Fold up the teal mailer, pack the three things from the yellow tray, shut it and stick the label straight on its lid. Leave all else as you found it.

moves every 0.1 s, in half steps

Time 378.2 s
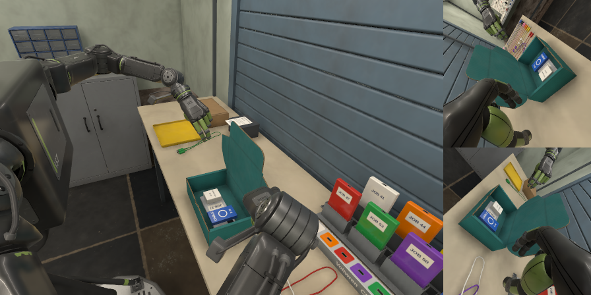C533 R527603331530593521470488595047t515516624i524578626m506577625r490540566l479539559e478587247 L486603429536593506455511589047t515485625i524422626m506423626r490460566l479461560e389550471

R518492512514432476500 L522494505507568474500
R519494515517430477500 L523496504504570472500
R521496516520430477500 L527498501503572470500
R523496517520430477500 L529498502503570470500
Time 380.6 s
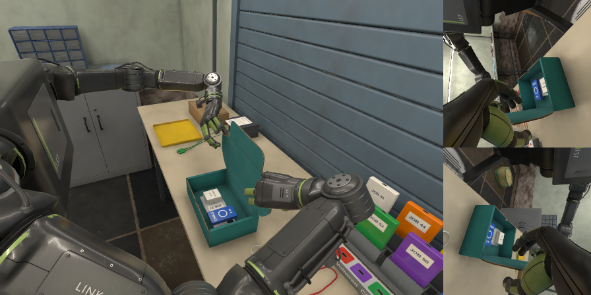C533 R532603351508571570401498514047t515516624i524578626m506577625r490540566l479539559e495585277 L504602418554571456562502579047t515485625i524422626m506423626r490460566l479461560e421562459

R492498518t500506500i500494500m500495500 L505498482t500494500i500505500m500506500
R494498510498502499500 L503498490
R499498502501504498500t500505500i500494500m500495500 L501498498501498498500i500506500m500506500
R501498498501504498500t500504500i500494500m500495500 L500496500501496498500t500495500i500506500m500506500
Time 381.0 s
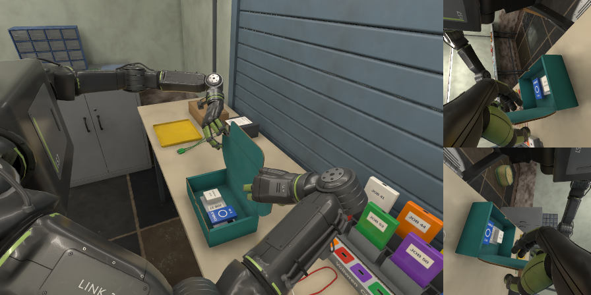C533 R532603354510572569401498516036t515521624i524572626m506572625r490540566l479539559e495585278 L505602416555571456561502579036t515479625i524427626m506429626r490460566l479461560e422563458

R499498497500506500500t500503500i500494500m500495500 L497496501500494500500t500495500i500506500m500506500
R499496497500508500500t500504500i500494500m500495500 L497498501500492500500t500495500i500506500m500506500
R498498499500508500500t500504500i500494500m500495500 L497498501500492500500t500494500i500506500m500506500
R498498499500508500500t500504500i500494500m500495500 L497498501500492500500t500494500i500506500m500506500
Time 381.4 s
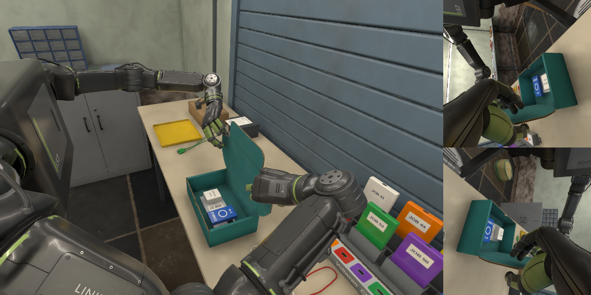C533 R532603353514571569402498521024t515526624i524564626m506566625r490540566l479539559e494586276 L505602416557571459557502582023t515473625i524435626m506436626r490460566l479461560e420563460

R499498497500510500500t500504500i500494500m500495500 L499498502500490500500t500494500i500506500m500506500
R501498498500512500500t500504500i500494500m500495500 L499498502500488500500t500494500i500506500m500506500
R501498498500512500500t499504500i500494500m500495500 L499498502500488500500t500496500i500506500
R501498498500512500500t499504500i500493500m500494500 L501498503500486500500t500500499i500506500m500501499
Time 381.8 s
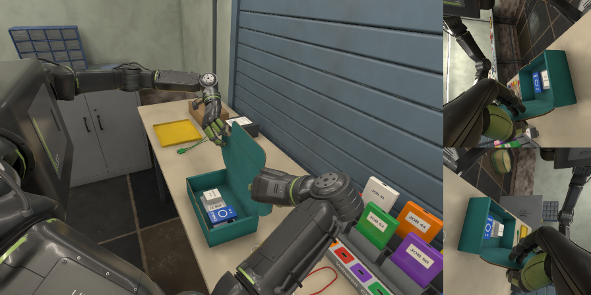C533 R533603353519572567404498529013t515530624i524557626m506561626r490540566l479539559e492587274 L506602417560571464550502587011t515468625i524443626m507440627r490460566l479461560e417563461

R501498498500514500500t500501500i500496499m500498499 L500498504500486500500i500506499
R496498495498516499500t502510497i499495497m500494496r500500499l500500499 L491498504502484501500t500492498i499503499m500507497e477492512
R488498489498518499500t503520493i498492496m500489494r500500497l500500497 L481496501502482501500t502480494i498506497m499512495r500500497l500500498e470486517
R483496489497522501500t503526490i497490495m499485493l501500497 L480496496502478501500t503472490i498509495m499516493e465490517
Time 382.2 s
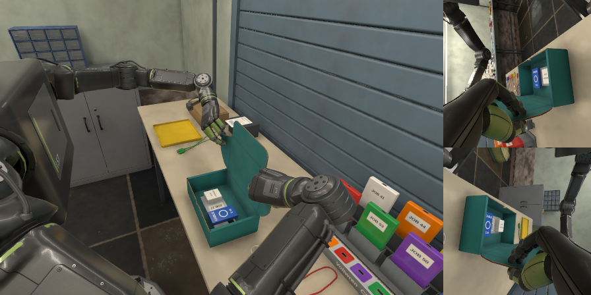C533 R532603352527572564408499540004t515537623i523551624m507559625r490540565l478539558e490589269 L505602418563572472539502592004t514464624i523449625m507441626r490460565l479461559e412561464

R482496492497528501500t502520492i497490495r500500497 L483496490501474503500t504474489i498510495m498518491r500500497l501500497
R479496497496532500500t503519492i497488495m498484493r500500497l501501498 L483496489503470504500t504477490m498519491r500500497
R475498500495532502500t504519492i498487495l501501498 L484494484503466504500r500500497l501499497
R475496504496532503500r500500497l500500498 L484494480503466504500t506478490r500500497
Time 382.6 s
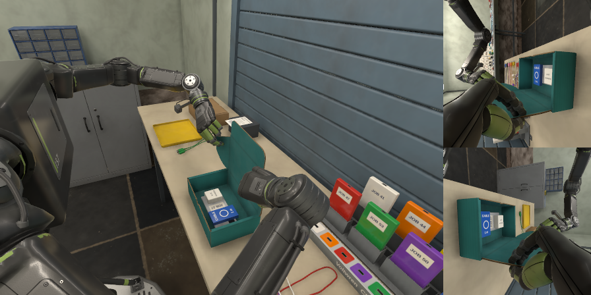C533 R528603352538574555419499558000t513538623i522550624m504557625r490540561l479540555e485591263 L502602415566574487519501598000t514461623i523450624m507442626r490460561l479460556e405559467

R474496506496534503500t504520491i498488494m501486493l500500498 L486496476500466504500r500500497l500500498
R473496512496534503500i497490495r500501497l500500498 L491494472500468504500m498516491r500499497l500500498
R472498517495534504500 L492494468500468504500
R474498522495534504500t503514495i499493497m500495498r500501498l500501498 L497494464500466504500i497510495m499513492r500499498l500499498e517458498
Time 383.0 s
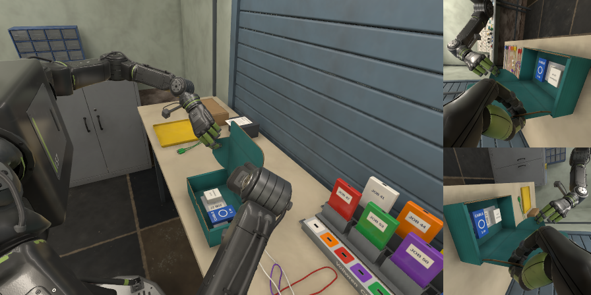C533 R524602353548576543434500575000t514537623i522549624m506553624r490541558l479540553e482593259 L500602411564576502497500600000t515461623i523449624m506445625r490459558l479460553e403554468

R475498528496534503500t503516494i499491496r500501498 L501494462499464506500
R478496531498536503500t503519493i498489495m499496498 L505494462499464506500i497512494m499510494r499499499
R482498533497536505500t503522491i497487494m499495497r499501499l500501500 L510496462499464506500
R487498536497536505500i498487493r499502499l500501500 L515496465497464505500t502478490i498514493m497508496r500499499l500499499
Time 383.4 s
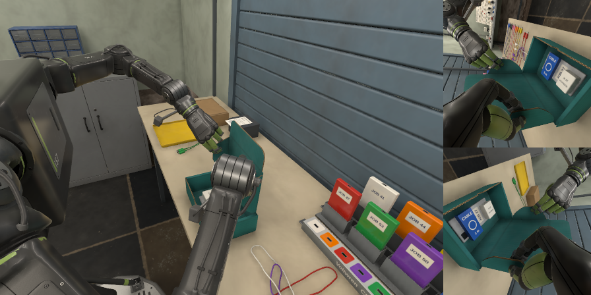C533 R520602359555579525459500591000t515538623i520551625m506551623r490542556l478541551e483595264 L500602404557579520467499594000t517460623i521447625m507449623r490458557l478459552e410549466

R493498537497536505500t503523491i499483492m500494498 L519496470497464505500m498506497r500498499
R497498535497534505500i499482492 L523496476497466505500
R499500531497530505500t500524490i495484493m500498500 L522496480498468503500i498517492m500504498
R498502524498522503500 L516496484498476503500
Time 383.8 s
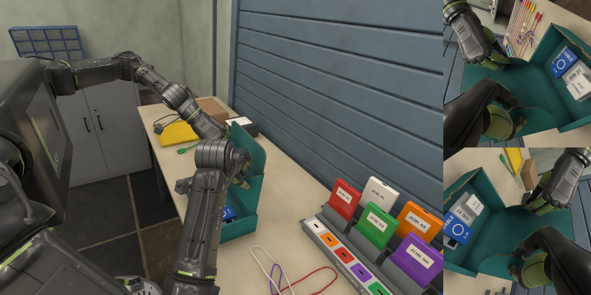C533 R520602365557582509485500599000t517537623i523551626m506548623r490543556l478542551e484598275 L505602400548581533444500583000t518460623i522446625m506450623r490457556l478458551e419553461

R497502514499510502500t499519493i497486494 L507498488499488502500t500483493i498513494m500502499
R491502500499494497500t499507498i498495498m500500499 L494498494501506498500t499494498i499505498m500501500
R488504489501480494500t499499500i499501500m500501500 L482498499503520495500t499501500i499499500m500498500
R490504476500470496500t499498500i499503500m500504501 L475498511503530495500t499503500i500497500m500496500
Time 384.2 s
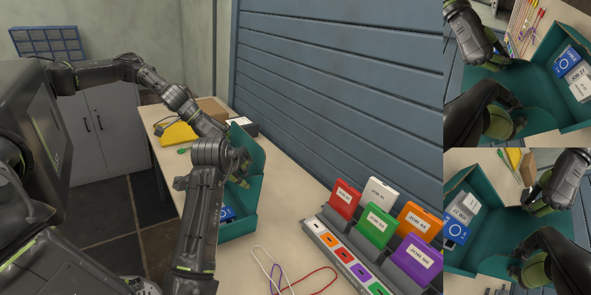C533 R520602365559580509484500599000t517535624i524552626m506549622r490543556l478542551e484598274 L505601399549580533445500583000t518462624i522445625m506450623r490457556l478458551e419553462

R495502468500464500500t500496500i500505500m500506501 L472500521501534498500t499504500i500495500m500494500
R503500463502462501500t500484500i500521500m500519502r500498504l501498503 L477500529500536500500t498517500i500483500m500481502r500502504l500502504
R509500464502462501500t499480500i500518500m501520502r500499504l500499503 L483498534500536500500t498520500i501484500m500481502r500501503l500501503
R514500467500468500500i500514499m501516501r500498507l500498505 L489498535498530499500t498518500r500502506l501502505
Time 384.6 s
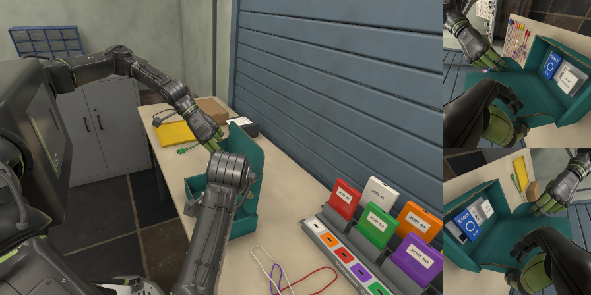C533 R520602359555580523461500592024t516524624i524565626m506562624r490542558l478541553e483593262 L500602403556580521466500594024t517474624i522434625m506436624r490458558l478460553e409548466

R514494471500476500500t499498500r500500504l500499503e502490485 L491496532498522499500t499504500i501496500m500494500r500501504l501500503e477484508
R498482478500486500500t500504500m500503500r500500503e503488486 L484482516500514500500t500498500m500498500r500500504l500500503e481484505
R482468483t500505500r500500502l501500502 L474466502t500496500r500500502l500500502
R471454482500500500500r500500502 L465454492r500500502
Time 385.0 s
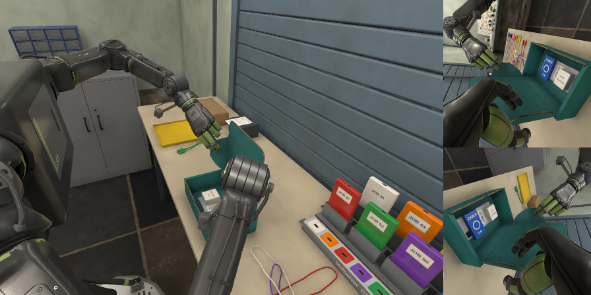C533 R520599354551580532447500585040t515519624i524573625m506573625r490541563l478540557e484590258 L497598408559580512480500598040t515482624i523427625m506427625r490459563l478460557e404544468

R468452480r500500502 L464454491r500500502l500500501
R480468487l500500502 L478470495r500500502l501500501
R493490496r500499501 L492490498i501500500r500501501
Rr500499501 Lr500501501
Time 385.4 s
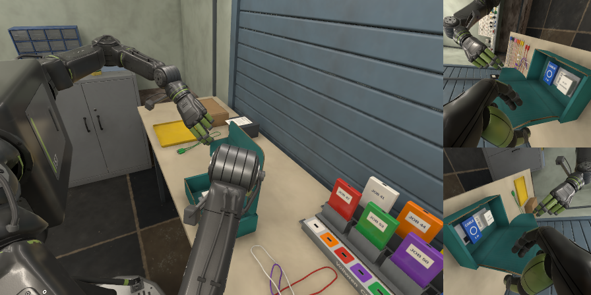C533 R516592351551580532448500585039t515520624i524573625m506574625r490541565l478539559e484587255 L492592407559580512480500598039t515481624i523427625m506427625r490459566l479460559e400542469

Ll500501501
hold
hold
R497496498
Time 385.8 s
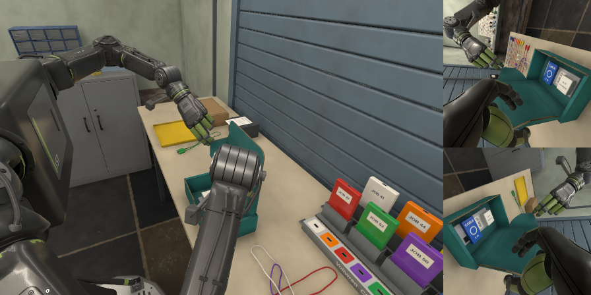C533 R516593351551580532448500585039t515520624i524573625m506574625r490540566l478539560e484587255 L492592407559580512480500598039t515481624i524427625m506427625r490460566l479461560e400542469

hold
hold
hold
R500498496501508507500i500501500m500501500 L498488495493488501500t500497500i500501500
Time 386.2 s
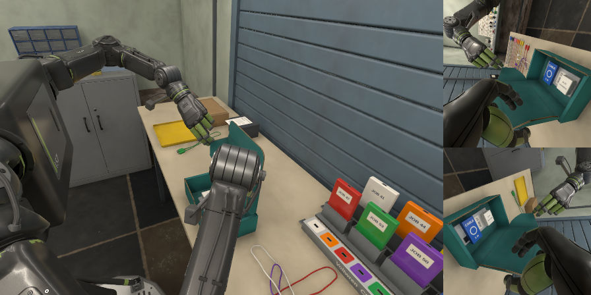C533 R516593351551580531448500586039t515520624i524574625m506574625r490540566l478539560e484587255 L492592407559580512479501598039t515481624i524427625m506427625r490460566l479461560e400542469

R501496489502520517500 L500478488483474502500t500489498i499505499m500504499r500499498l500499498
R506496481502532526500 L498472483475460504500t500496500i499502500m500501500r500500499l500499500e500510500
R508496477501538530500 L498466478472450505500t500502501i500499501m500500501r500500501e504528500
R510496474501542535500 L501460478468442505500r500500501e512538500
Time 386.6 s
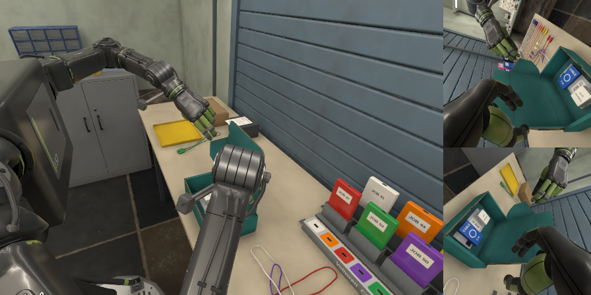C533 R518593347540589521472490595040t515520624i524574625m506574625r490540566l478539560e484587254 L492586404552584515448517584034t515477624i523428626m506428625r490460566l478460559e400544469

R511496472502546538500 L503458479465438506500e523528497
R513496473501548539500e499498497 L504456477463438505500e533514491
R515498474503548540500 L506456476461436504500
R527502488504544541500 L521460475462436499500
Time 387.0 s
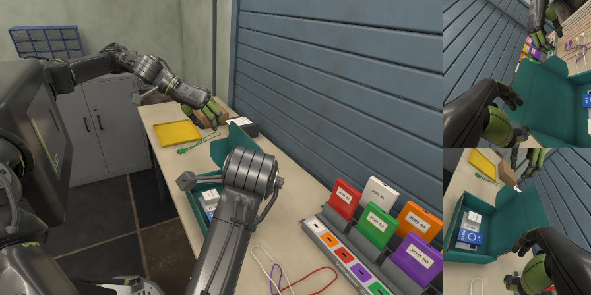C533 R520593341517598513511485598040t515520624i524574625m506574625r490540566l478539560e483586253 L494576399543590513416534543036t515479624i524427626m506428625r490460566l478460560e407548467

R544508506508540543500 L542466473462438495500
R562514528514534544500 L563470473462438490500
R577518543517530544500 L575472473462438486500e598514440
R569516541514524537500 L573478472467442486500
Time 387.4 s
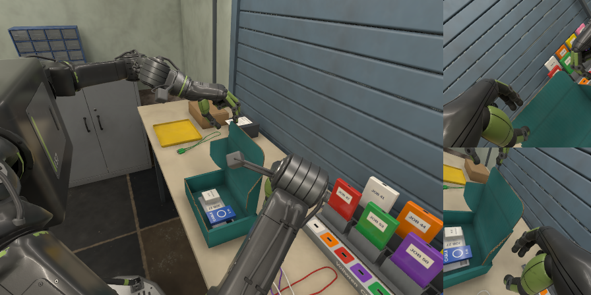C533 R534596347487597523540484590040t515520624i524574625m506574625r490540566l478540560e487588263 L508570393546589507412546491036t515479624i524427626m506428625r490460566l478460560e426552457

R549510532512516527500 L565486474470448488500
R524506518507510516500 L542506482480464491500
R506498506 L517526491491482495500
R496496503 L503536499497494496500
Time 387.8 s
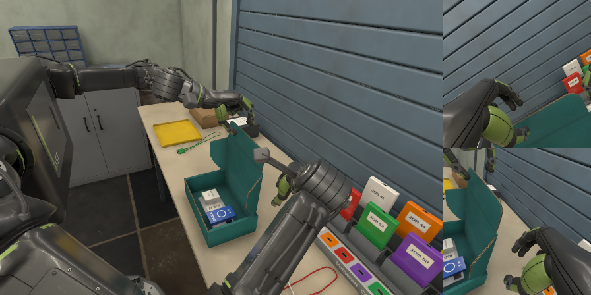C533 R539598351478594528547485587040t515520624i524574625m506574625r490540566l478540560e490588269 L517573389549587506419547465036t515479624i524427626m506428625r490460566l478460560e438556446

L498538503
L498530503e496514503
L497522501e499506502
L498510499
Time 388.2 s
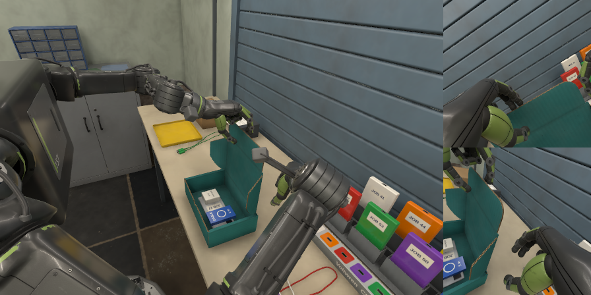C533 R539598351479594528547485587040t515520624i524574625m506574625r490540566l478540560e490589269 L517579389549587506419548465036t515479624i524427626m506428625r490460566l478460560e437560446

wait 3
L496498503
hold
R499498502 L496498503
L496498503
